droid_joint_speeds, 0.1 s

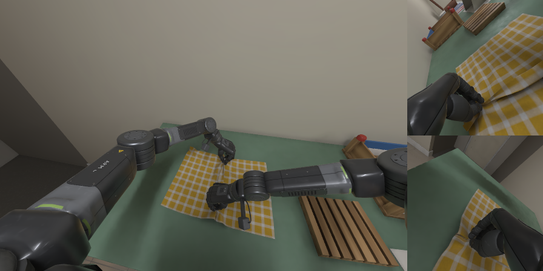R joints 85 25 -120 111 64 -25 13, 321 22 34, 0 0 -100, 8 100 0, 0, tips 13 42 124, 21 53 126, 3 48 124, -12 47 122, -28 49 109. L joints 72 11 -90 45 116 -57 -70, 556 10 34, 0 0 -100, 1 100 0, 0, tips 16 -40 124, 26 -50 126, 5 -50 125, -12 -47 122, -28 -49 109. Torso joints 392. Base. Head 12 42. Camera 76 17 631, 73 16 -67, 21 -98 0

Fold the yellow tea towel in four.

[0.29, 0.02, -0.02, 0.14, 0.44, -0.02, -0.19, 1.00, 0.000, 0.000, 0.000, 0.000, 0.000, 0.000, 0.000, 0.000, 0.000, 0.000, 0.000, 0.000, 0.000, 0.000, 0.000, 0.14, 0.12, 0.02, 0.27, -0.06, -0.05, 0.23, 1.00, 0.000, 0.000, 0.000, 0.000, 0.000, 0.000, 0.000, 0.000, 0.000, 0.000, 0.000, 0.000, 0.000, 0.000, 0.000, 0.000, 0.000, 0.000, 0.00, 0.00, 0.00]
